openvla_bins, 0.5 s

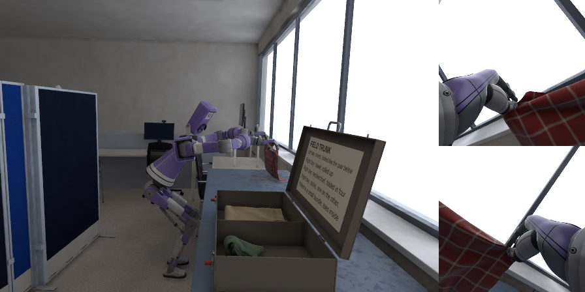R 432 35 2212, 63 78 9, 78 -62 -9, 0, tips 16 42 122, 21 55 125, 4 54 124, -13 51 122. L 412 -39 2519, 64 73 23, -74 67 -7, 0, tips 15 -43 124, 22 -54 125, 4 -53 125, -13 -48 122. Base. Camera 543, 3 -99 -12

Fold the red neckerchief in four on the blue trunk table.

88 158 129 128 122 154 2 128 128 128 128 128 128 128 128 128 128 128 128 87 158 129 123 125 152 0 128 128 128 128 128 128 128 128 128 128 128 128 128 128 128
